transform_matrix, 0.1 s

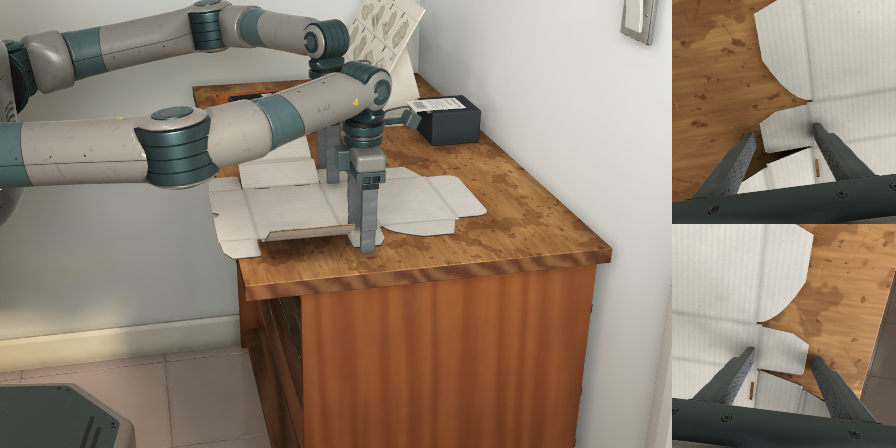R 752 -142 14, -1 4 -100, 16 -99 -4, 84. L 706 158 14, 1 -4 -100, 16 -99 4, 83. Base. Camera 658 -1579 682, 3 91 -41, 100 -4 0
right matrix: 0.987 0.160 -0.007 0.752 0.160 -0.986 0.042 -0.142 -0.001 -0.042 -0.999 0.014; gripper: 0.084
left matrix: 0.987 0.158 0.007 0.706 0.158 -0.986 -0.044 0.158 0.000 0.045 -0.999 0.014; gripper: 0.083
base: 0.000 0.000 0.000

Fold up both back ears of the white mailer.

right matrix: 0.987 0.159 -0.008 0.753 0.160 -0.986 0.043 -0.142 -0.001 -0.044 -0.999 0.013
left matrix: 0.987 0.158 0.006 0.706 0.158 -0.986 -0.046 0.157 -0.002 0.047 -0.999 0.012
